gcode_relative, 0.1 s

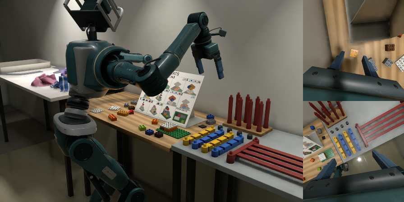R 348 -470 365, 34 0 -94, 0 -100 0, 110. L 522 349 97, -2 -31 -95, -100 8 0, 54. Base. Camera -401 -1376 584, 45 85 -28, 88 -47 -1

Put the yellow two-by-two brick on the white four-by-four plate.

T2 G91 G1 X-0.1 Y-0.4 Z-7.6
